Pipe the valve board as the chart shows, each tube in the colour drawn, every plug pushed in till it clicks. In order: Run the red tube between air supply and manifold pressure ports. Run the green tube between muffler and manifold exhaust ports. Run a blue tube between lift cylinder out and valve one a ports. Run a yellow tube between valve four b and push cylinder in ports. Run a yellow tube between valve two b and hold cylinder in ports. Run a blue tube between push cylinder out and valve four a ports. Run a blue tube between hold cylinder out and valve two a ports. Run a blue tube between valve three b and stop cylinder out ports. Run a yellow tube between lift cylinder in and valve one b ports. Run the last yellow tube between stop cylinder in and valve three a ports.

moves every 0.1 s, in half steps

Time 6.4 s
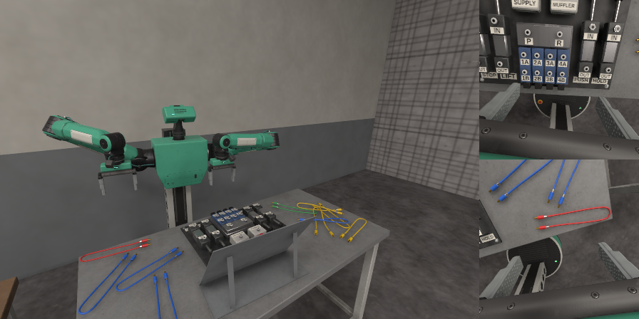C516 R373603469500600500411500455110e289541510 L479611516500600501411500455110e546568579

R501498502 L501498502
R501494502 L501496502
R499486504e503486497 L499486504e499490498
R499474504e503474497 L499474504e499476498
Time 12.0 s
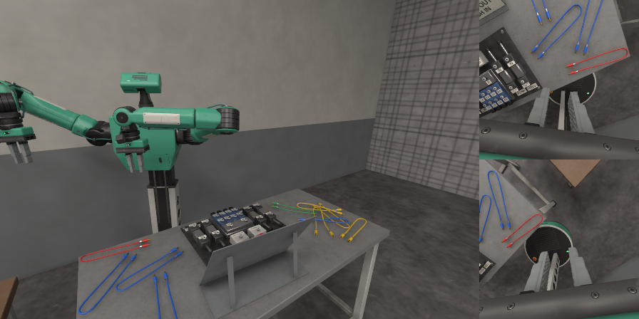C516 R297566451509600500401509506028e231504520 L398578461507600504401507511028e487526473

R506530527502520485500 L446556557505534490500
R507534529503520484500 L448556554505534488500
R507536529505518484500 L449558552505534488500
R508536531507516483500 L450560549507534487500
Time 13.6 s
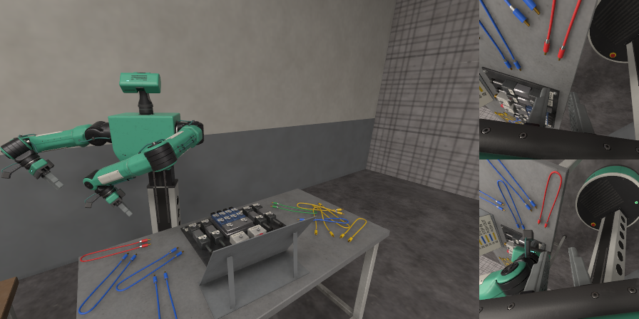C516 R306602474559580508430546554028e215571540 L374641483557581513453519586028e425559457

R539550517512512484500 L549564468531506484500
R538546515512510486500e503514503 L549562468529504485500
R533540513509508489500e502506499 L545558471526504483500
R528532510507506489500e502510499 L540550473524504484500
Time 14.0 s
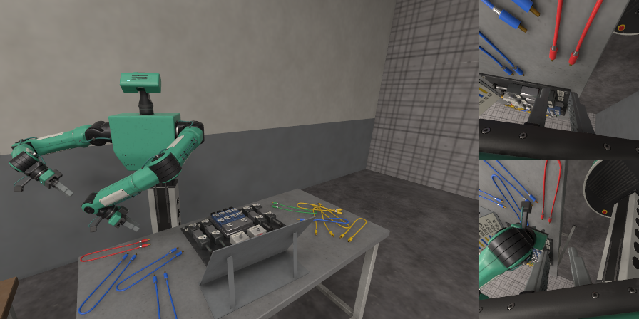C516 R314613476567573510439548563028e216576541 L384655476567569527458505590028e428570458

R523524507506504492500 L529538480519504488500
R516516505505504494500 L521526487512502492500
R510508505 L513512494505502496500
hold
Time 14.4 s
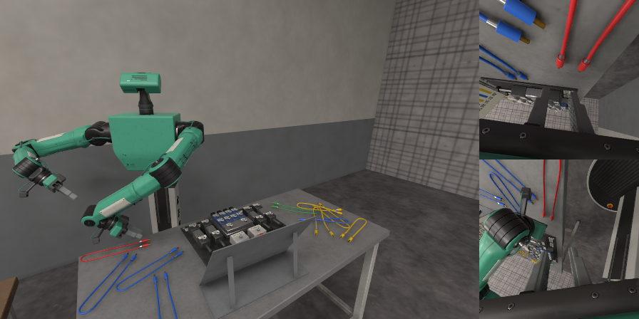C516 R317616477570570510442548565028e216578541 L388660473571563532459500591028e428576459

hold
hold
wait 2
R501496504
L503496503
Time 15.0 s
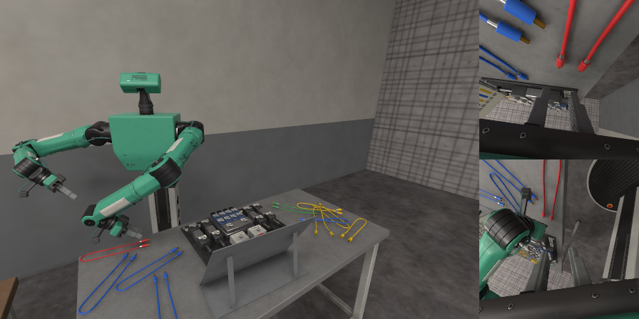C516 R316616477570571510442548565028e216578541 L388660473571563532459500591028e427576459

hold
hold
hold
L507520502500498500500
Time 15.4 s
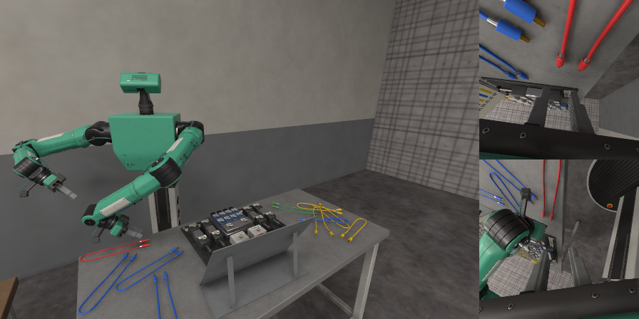C516 R316616477570571510442548565028e216578541 L388660474571563532459500591028e428576459

L513542502
L515550502
L513548500
L507544502
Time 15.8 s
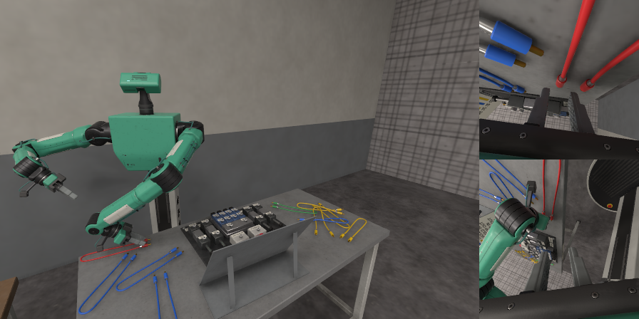C516 R317616477570571510442548565028e216578541 L390670473571563533458500591028e428582460

L503536503
L503520501
hold
hold
hold
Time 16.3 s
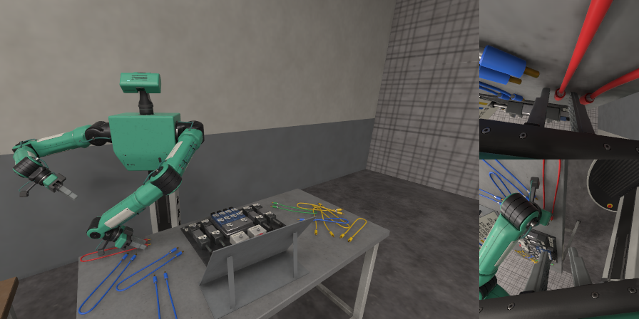C516 R316616477570571510442548565028e216578541 L390674473571563532458500591028e427585461

L501498502500498500472
hold
hold
hold
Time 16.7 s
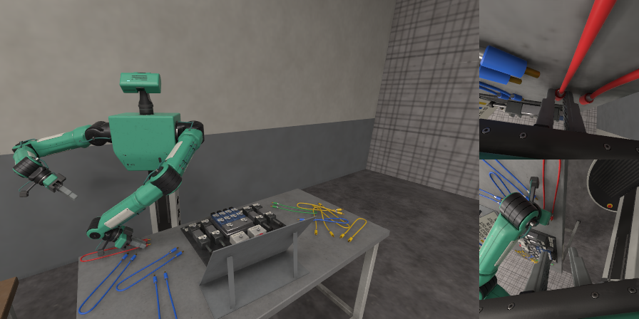C516 R316616477570571510442548565028e216578541 L390674473571563533458500591013e427585461

R509504503502500499500 L503488503
R525518505506502500500 L502470508500502500500
R541534504513502500500 L502456493496500499500
R558550505516502499500 L499450465491498497500
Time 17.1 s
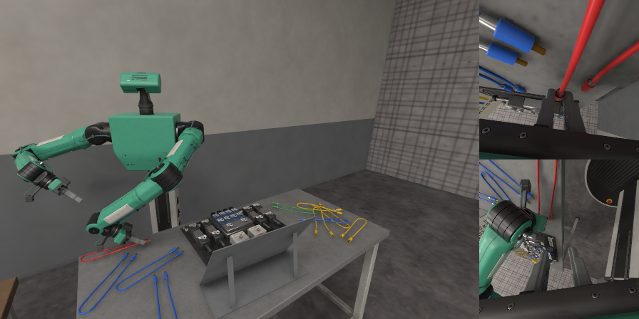C516 R322621478570569514443544569028e218584537 L390668472571563531458502591013e428582460

R570560503519502500500 L495452437485494492500
R576564503521504502500 L494458420482492491500
R578562503521504502500 L493462412480492490500e468466498
R580562502522504504500 L495462409478492490500
